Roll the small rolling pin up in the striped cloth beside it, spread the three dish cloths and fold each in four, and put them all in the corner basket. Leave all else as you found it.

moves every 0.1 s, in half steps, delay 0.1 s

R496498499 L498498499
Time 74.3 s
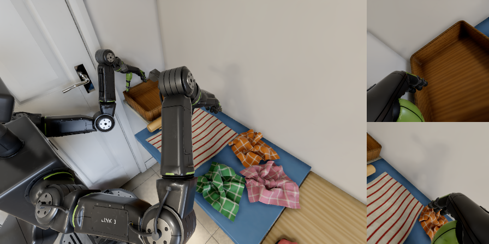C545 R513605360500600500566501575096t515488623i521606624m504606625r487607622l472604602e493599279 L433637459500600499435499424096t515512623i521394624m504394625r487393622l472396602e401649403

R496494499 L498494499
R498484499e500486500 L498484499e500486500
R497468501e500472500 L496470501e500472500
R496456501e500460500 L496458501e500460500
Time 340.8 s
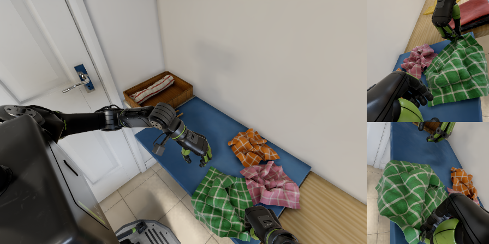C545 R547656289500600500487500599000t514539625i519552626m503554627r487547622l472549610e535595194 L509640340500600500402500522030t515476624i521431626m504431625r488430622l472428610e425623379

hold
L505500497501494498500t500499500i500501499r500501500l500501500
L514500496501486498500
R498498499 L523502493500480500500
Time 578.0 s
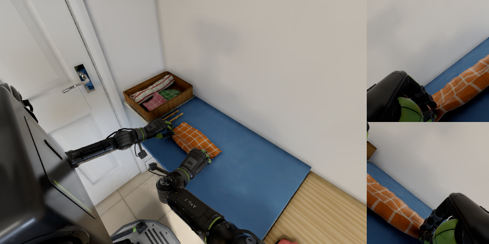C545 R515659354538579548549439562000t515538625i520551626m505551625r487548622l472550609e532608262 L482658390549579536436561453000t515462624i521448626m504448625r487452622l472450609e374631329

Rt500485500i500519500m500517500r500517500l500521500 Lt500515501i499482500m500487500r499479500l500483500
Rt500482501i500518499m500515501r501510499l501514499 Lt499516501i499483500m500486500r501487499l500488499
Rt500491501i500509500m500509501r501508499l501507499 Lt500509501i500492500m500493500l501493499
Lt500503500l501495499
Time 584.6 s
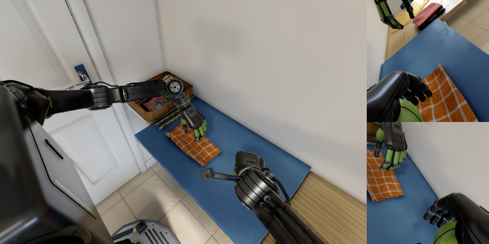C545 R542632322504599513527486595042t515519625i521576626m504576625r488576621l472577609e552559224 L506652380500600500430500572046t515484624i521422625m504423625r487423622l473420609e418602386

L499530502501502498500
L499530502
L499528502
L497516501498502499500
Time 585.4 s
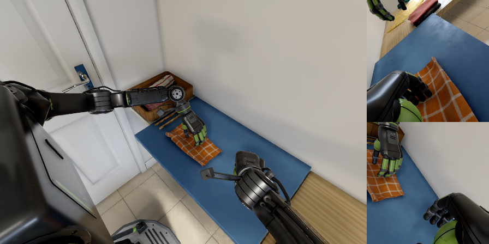C545 R542632322504599513527486595042t515519625i521576626m504576625r488576621l472577609e552559224 L506659381501600499432501573046t515484624i521422625m504423625r487423622l473420609e420604384

L498504499
L498510499
L498514499
L498514499
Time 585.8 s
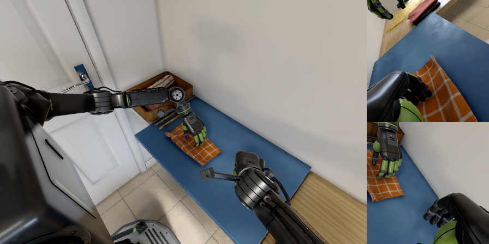C545 R542632322504599513527486595042t515519625i521576626m504576625r488576621l472577609e552559224 L506661381501600499432501573046t515484624i521422625m504423625r487423622l473420609e420605383

hold
hold
R497498501
hold
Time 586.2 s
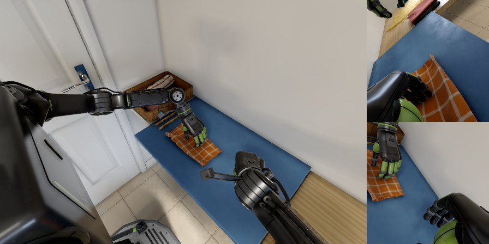C545 R542632322504599513527486595042t515519625i521576626m504576625r488576621l472577609e552559224 L506662381501600500432501573047t515484624i521423625m504423625r487423622l473420609e420605383

Lt500494500i500505500m500504500r500505500l500505500
hold
Li500505500m500505500r500505500
Lt500495500i500505500m500504500r500506500l500505500
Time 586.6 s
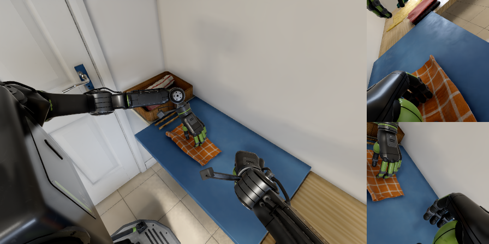C545 R542632323504599513527486595042t515519625i521576626m504576625r488576621l472577609e552559224 L506662381501600500432501573040t515481624i521426625m504426625r487427622l473425609e420605383

L496506499i500505500m500504500r500506500
Lt500496500i500505500m500504500r500506500l500505500
Lt500495500i500505500m500504500r500506500l500505500
Lt500495500i500505500m500504500r500506500l500505500
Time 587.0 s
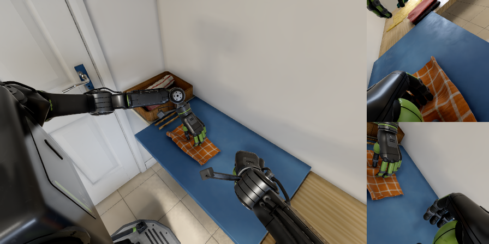C545 R542632323504599513527486595042t515519625i521576626m504576625r488576621l472577609e552559224 L507662381501600500432501573031t515478625i521432626m504432625r487435622l473431609e420605383

Lt500495500i500505500m500504500r500506500l500505500
Lt500494500i500506500m500504500r500506500l500505500
Lt500494500i500506500m500504500r500506500l500505500
Lt501494500i500506500m500504501r500506500l500505500
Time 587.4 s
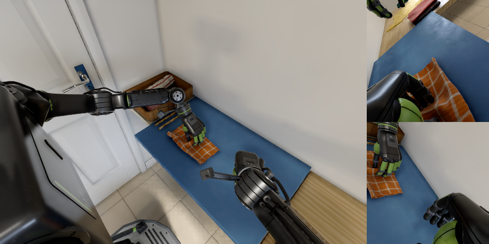C545 R542632322504599513527486595042t515519625i521576626m504576625r488576621l472577609e552559224 L507662381501600499432501573021t514473625i521438626m504437625r487442622l473437609e420605383

Lt501494500i500506500m500504501r500506500l500505500
Lt501493500i500506500m500505500r500506500l500505500
Lt500493500i500507500m500506500r500506499l500505500
Lt500492499i500507499m500506499r500505499l500505500
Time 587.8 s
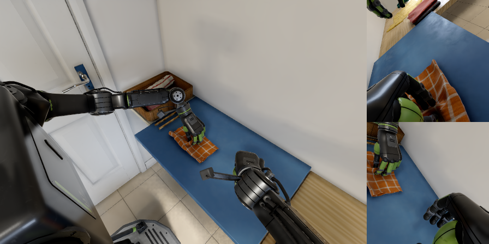C545 R542632322504599513527486595042t515519625i521576626m504576625r488576621l472577609e552559224 L507661381501600499432501573011t515468625i521444626m504442626r487450622l473443609e420605383

Lt500491499i500508499m500506500l500505500
Lt500495499i500506499m500506499l500506500
Lt500496499i499503499m500506499
Lm500507499
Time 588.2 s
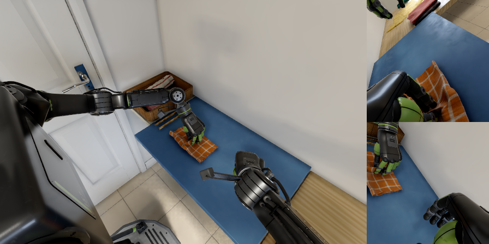C545 R542632322504599513527486595042t515519625i521576626m504576625r488576621l472577609e552559224 L507661380501600499432501573005t515467626i522448626m504447626r487453621l472450610e421605383

Lm500507499
Lt501489498i500505499m500502499
Lt502480495i500509497m501503498
Lt502473491i499512495m501505497
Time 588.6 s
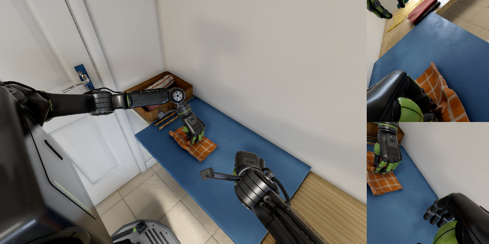C545 R542632322504599513527486595042t515519625i521576626m504576625r488576621l472577609e552559224 L507661381501600500432501573002t515466626i521450626m504449626r487453621l473451609e420605383

Lt502473489i498514494m501506496
Lt502473489m500507496
hold
hold
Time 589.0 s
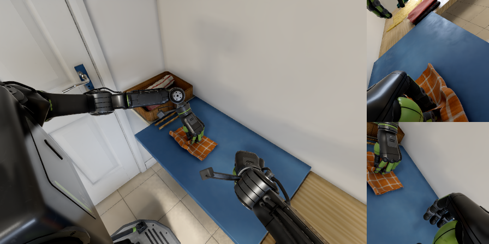C545 R542632322504599513527486595042t515519625i521576626m504576625r488576621l472577609e552559225 L506662381501600499432501573000t514465625i520450626m503449625r487453621l473451609e420605383

hold
Li500515494
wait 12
L497500501
L496492501
L496482501
L497472501
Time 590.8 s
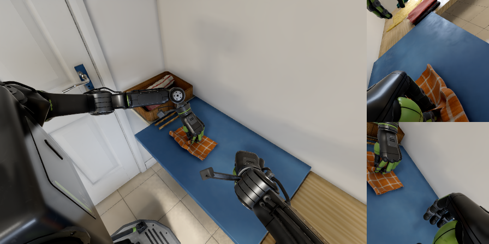C545 R542632323504599513527486595042t515519625i521576626m504576625r488576621l472577609e552559225 L506661381500600499432501573000t514465625i518450625m503449625r487453621l473451609e420605383

L498466499
L496466499
L498468499
L498472499
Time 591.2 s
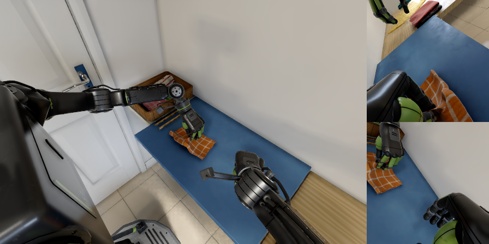C545 R542632323504599513527486595042t515519625i521576626m504576625r488576621l472577609e552559224 L506654381501600500432501573000t514465625i518450625m503449625r487453621l473451609e419602385

L498478499
L498484499
L498490499
L498494499
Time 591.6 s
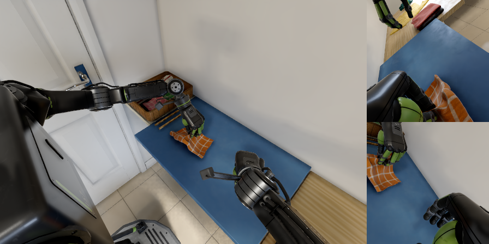C545 R542632323504599513527486595042t515519625i521576626m504576625r488576621l472577609e552559224 L506651381501600499432501573000t514465625i518450625m503449625r487453621l473451609e419602386

hold
hold
L496488499503498503500
L494476500508496507500e502480513
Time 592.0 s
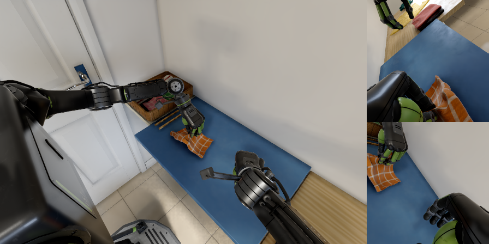C545 R542632323504599513527486595042t515519625i521576626m504576625r488576621l472577609e552559224 L506650381500600500431501573000t514465625i518450625m503449625r487453621l473451609e419601386

L492462504512494510500
L492454506515494513500
L491450503516494516500
L488452505515494518500
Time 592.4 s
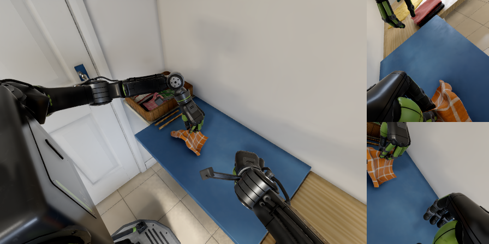C545 R542632323504599513527486595042t515519625i521576626m504576625r488576621l472577609e552559224 L505642382492599509429488569000t514465625i518450625m503449625r487453621l473451609e420595390

L484462512515492518500
L478474516517494518500
L477480520515494518500
L477484518514494515500
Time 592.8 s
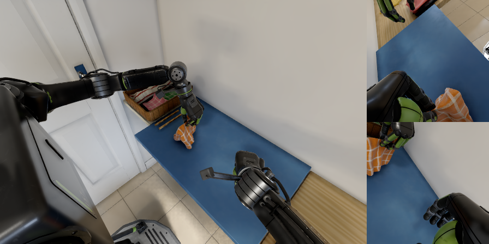C545 R542632323504599513527486595042t515519625i521576626m504576625r488576621l472577609e552559224 L501635385480596518428473564000t514465625i518450625m503449625r487453621l473451609e422591391

L481488515512496514500
L486490512509498511500
L492494506504498506500
hold
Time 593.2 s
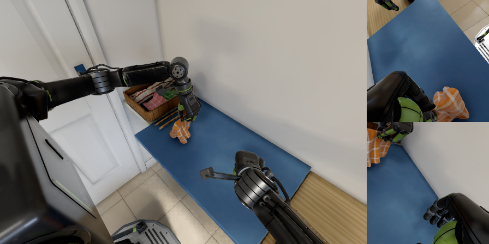C545 R542632323504599513527486595042t515519625i521576626m504576625r488576621l472577609e552559224 L497633388469592525430460559000t514465625i518450625m503449625r487453621l473451609e423587392

hold
hold
hold
hold
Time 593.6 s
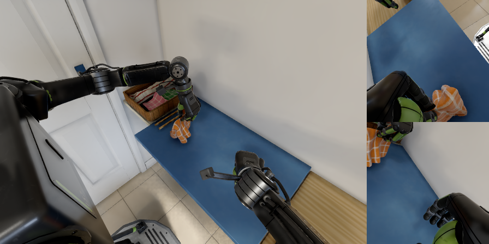C545 R542632323504599513527486595042t515519625i521576626m504576625r488576621l472577609e552559224 L497633389469591526430459558000t514465625i518450625m503449625r487453621l473451609e423587392

hold
hold
hold
hold
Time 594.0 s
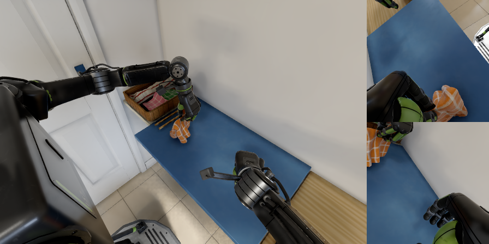C545 R542632323504599513527486595042t515519625i521576626m504576625r488576621l472577609e552559224 L497633389469591526430459558000t514465625i518450625m503449625r487453621l473451609e423587392

hold
hold
L500504494500502500500
L504512489502502501500
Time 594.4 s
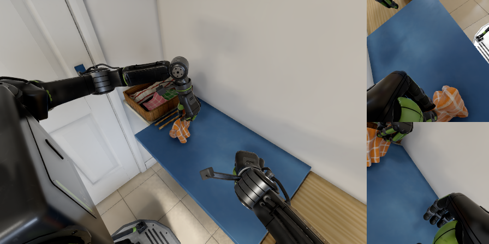C545 R542632323504599513527486595042t515519625i521576626m504576625r488576621l472577609e552559224 L497633389469591526430459558000t514465625i518450625m503449625r487453621l473451609e423587392

L509522484503504503500
L513526479503504503500
L516526476503504503500
L516524476503504503500
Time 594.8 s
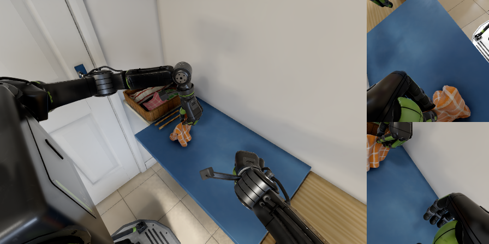C545 R542632323504599513527486595042t515519625i521576626m504576625r488576621l472577609e552559224 L499637386468590528432457559000t514465625i518450625m503449625r487453621l473451609e426589391

L517520474
L519518473502504501500
L521518473502504501500
L521518473502504501500
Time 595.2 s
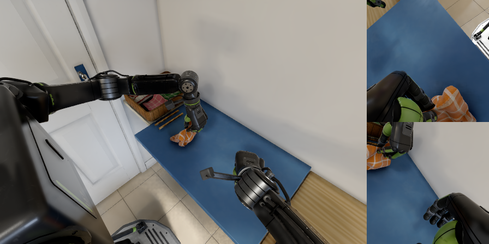C545 R542632323504599513527486595042t515519625i521576626m504576625r488576621l472577609e552559224 L504642380467589531435455561000t514464625i518450625m503449625r487453621l473451609e433591387

L519516474502502501500
L519516474502502501500
L519520474
L519522474
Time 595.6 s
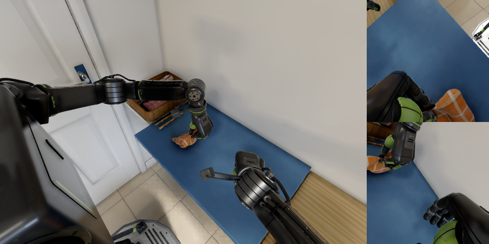C545 R542632323504599513527486595042t515519625i521576626m504576625r488576621l472577609e552559224 L509647374466588532436453561000t514464625i518450625m503449625r487453621l473451609e438593383

L516522476
L516520476
L518522476
L517522478
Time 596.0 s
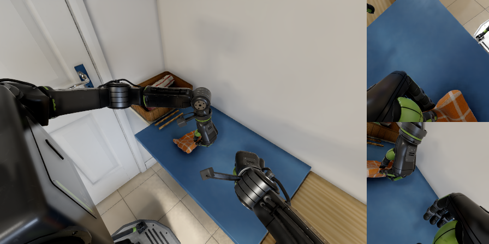C545 R542632322504599513527486595042t515519625i521576626m504576625r488576621l472577609e552559224 L513652369466588532436453561000t514464625i518450625m503449625r487453621l473451609e443595378

L515520480
L512516481
L509514484
L508510488
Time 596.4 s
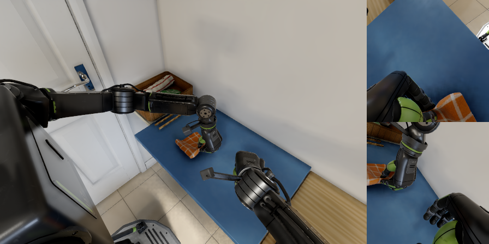C545 R542632322504599513527486595042t515519625i521576626m504576625r488576621l472577609e552559224 L517656365466588532436453561000t514464625i518450625m503449625r487453621l473451609e446597374

hold
hold
hold
hold
hold
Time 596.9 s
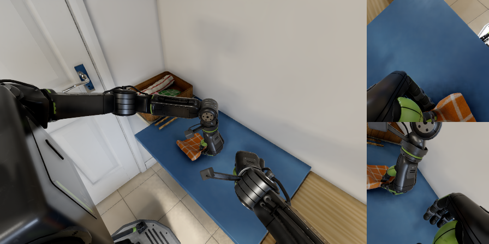C545 R542632323504599513527486595042t515519625i521576626m504576625r488576621l472577609e552559224 L518658364466588532436453561000t514464625i518450625m503449625r487453621l473451609e447597374

L492482506498498499500
L485464514497498497500
L478446522497496495500e476480534
L472434529496494494500
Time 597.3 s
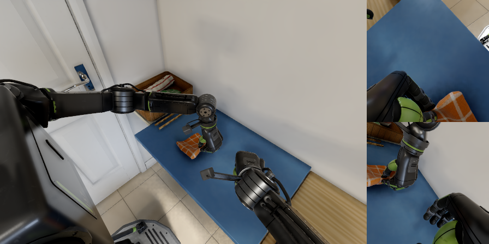C545 R542632322504599513527486595042t515519625i521576626m504576625r488576621l472577609e552560224 L516651366468590531434456561000t514464625i518450625m503449625r487453621l473451609e443595378

L470430535494488494500
L469434536494480494500
L469438538494476492500
L468440540495472490500
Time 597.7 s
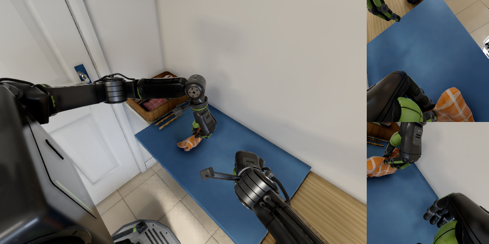C545 R542632323504599513527486595042t515519625i521576626m504576625r488576621l472577609e552560224 L511639373469592524426461555000t514465625i518450625m503449625r487453621l473451609e437592384

L466440542495472490500
L466440542492472491500
L466442542492470491500
L465448543494470492500
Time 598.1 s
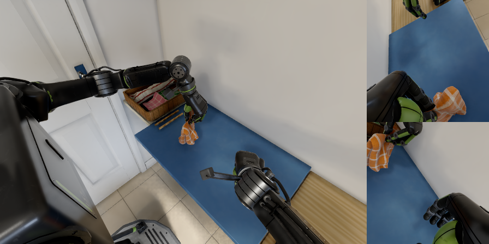C545 R542632323504599513527486595042t515519625i521576626m504576625r488576621l472577609e552560224 L503625382473596512412471537000t514465625i518450625m503449625r487453621l473451609e423588392

L459462548497470495500
L456478553499470497500
L453484556501470498500
L452484558501468498500
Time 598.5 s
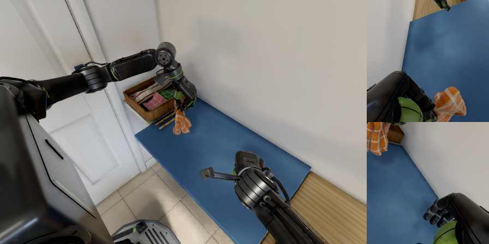C545 R542632323504599513527486595042t515519625i521576626m504576625r488576621l472577609e552560224 L495620392474596505406474520000t514465625i518450625m503449625r487453621l473451609e415587395

L452484558501468498500
L453486556500470500500
L453486556500470500500
L453484556501468498500e454482506
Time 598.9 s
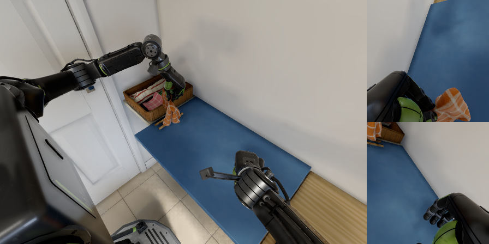C545 R542632323504599513527486595042t515519625i521576626m504576625r488576621l472577609e552560224 L485617404475597499403475497000t514465625i518450625m503449625r487453621l473451609e404585397

L453484556501468498500
L451486556501470498500
L450492558500470500500
L448498559499472502500
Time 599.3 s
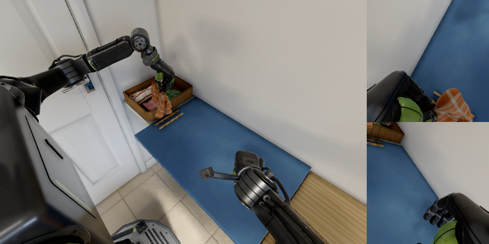C545 R542632323504599513527486595042t515519625i521576626m504576625r488576621l472577609e552560224 L474614418477597493407476472000t514465625i518450625m503449625r487453621l473451609e392581398

L446500558499472502500
L446500556502472501500
L446502556502472501500
L446502556499472502500
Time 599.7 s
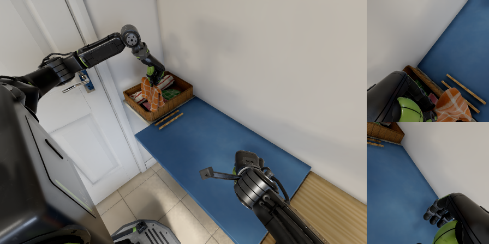C545 R542632323504599513527486595042t515519625i521576626m504576625r488576621l472577609e552560224 L464614429478597489414475456000t514465625i518450625m503449625r487453621l473451609e386579397

L449504555499472502500
L453512550499474504500
L464530533495480509500
L477546514492486512500
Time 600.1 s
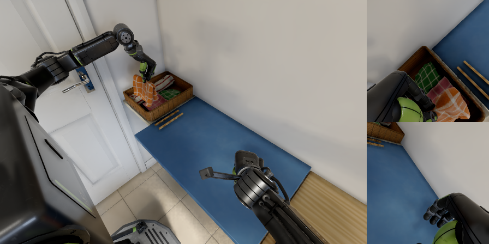C545 R541632323504599513527486595042t515519625i521576626m504576625r488576621l472577609e552560224 L453617440479596483425473440000t514464625i518450625m503449625r487453621l473451609e381577396

L487548502492490512500
L491536501493494510500
L494516500
hold
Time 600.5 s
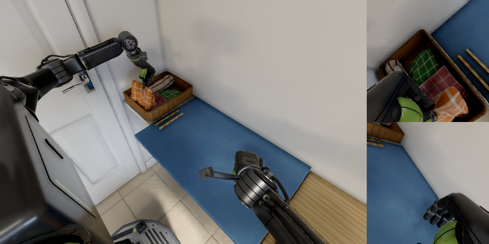C545 R542632323504599513527486595042t515519625i521576626m504576625r488576621l472577609e552560224 L450626441472593475431463438000t514464625i518450625m503449625r487452621l473451609e384580396

hold
hold
L501498498
hold
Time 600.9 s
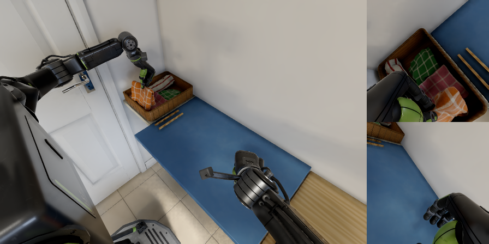C545 R541632323504599513527486595042t515519625i521576626m504576625r488576621l472577609e552559224 L450626441472593475431463438000t514464625i518450625m503449625r487452621l473451609e384580396

hold
hold
hold
hold
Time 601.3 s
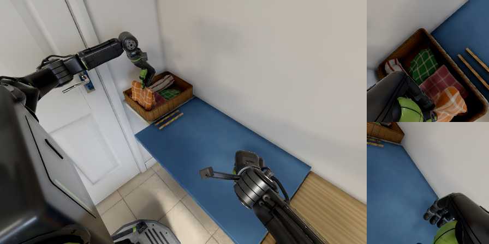C545 R542632323504599513527486595042t515519625i521576626m504576625r488576621l472577609e552559224 L450626441472593475431463438000t514464625i518450625m503449625r487452621l473451609e384580396

hold
hold
hold
hold
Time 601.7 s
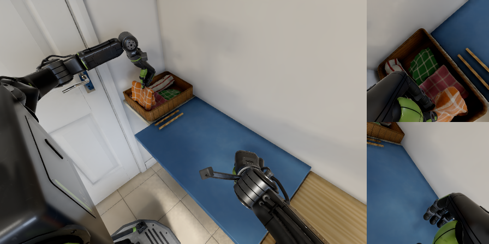C545 R542632323504599513527486595042t515519625i521576626m504576625r488576621l472577609e552559224 L450626441472593475431463438000t514464625i518450625m503449625r487452621l473451609e384580396

L499504496
L502512494499502502500
L504522495497504501500
L506526496497506501500
L510524503
